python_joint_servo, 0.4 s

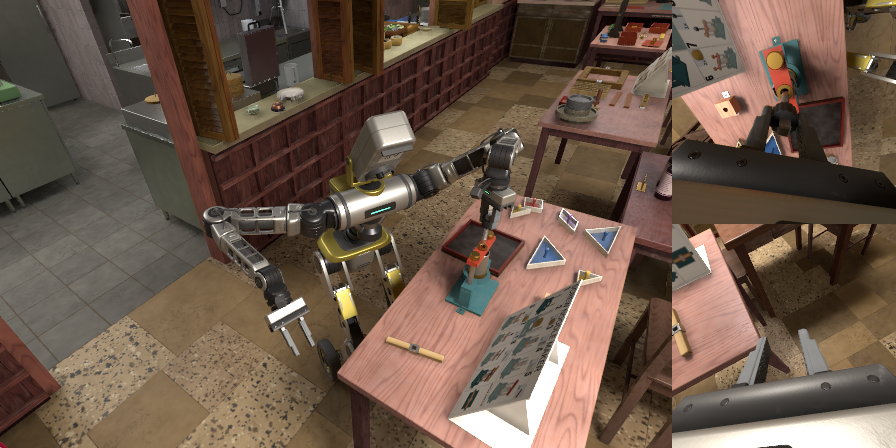R joints 71 113 -77 131 -101 33 17, 393 -402 114, 76 13 -64, 17 -99 0, 38. L joints 140 44 -106 98 -53 105 -38, 377 207 301, 1 1 -100, -100 3 -1, 31. Torso joints 298. Base. Camera 1043 -550 1009, -74 31 -60, 42 90 -6
right.servo_j([1.234, 1.968, -1.336, 2.291, -1.758, 0.574, 0.300])
right.gripper.move(0.038)
left.servo_j([2.442, 0.775, -1.842, 1.708, -0.929, 1.841, -0.666])
left.gripper.move(0.031)
torso.move(0.298)
base.move(0.000, 0.000, 0.000)

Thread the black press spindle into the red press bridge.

right.servo_j([1.234, 1.968, -1.336, 2.291, -1.759, 0.573, 0.300])
left.servo_j([2.438, 0.782, -1.839, 1.717, -0.926, 1.833, -0.658])
left.gripper.move(0.021)
